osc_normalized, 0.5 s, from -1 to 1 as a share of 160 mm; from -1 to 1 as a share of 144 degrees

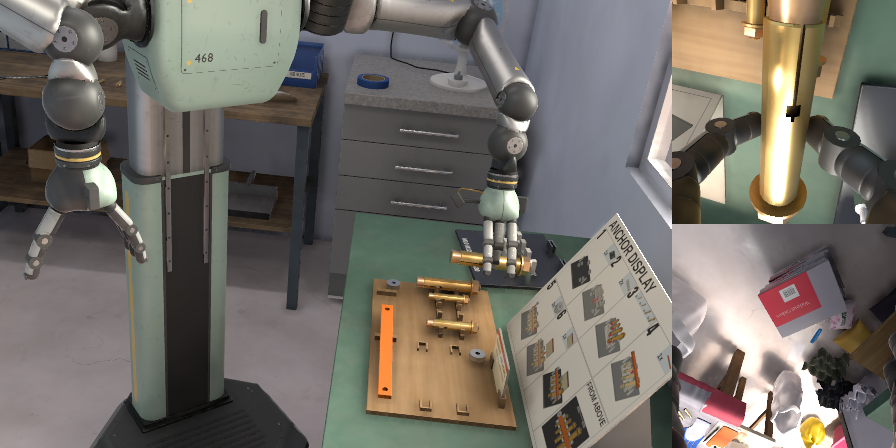R 381 -358 249, 0 0 -100, 0 100 0, 126, tips 0 -75 145, 23 74 147, 0 74 147, -23 74 147. L 470 414 98, 18 -14 -97, -78 59 -23, 22, tips 0 21 144, 23 -85 142, 0 -19 146, -23 -81 144. Camera 1330 -633 788, -72 54 -44, 57 82 8

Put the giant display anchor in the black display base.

[0.001, 0.000, 0.000, 0.000, 0.000, 0.000, -1.00, 0.000, 0.000, 0.000, 0.000, 0.000, 0.000, 0.000, 0.000, 0.000, 0.000, 0.000, 0.000, -0.186, 0.706, 0.004, 0.000, -0.001, 0.019, 0.89, 0.000, 0.000, 0.000, 0.000, 0.012, 0.006, 0.000, 0.000, 0.000, 0.000, 0.021, 0.006]
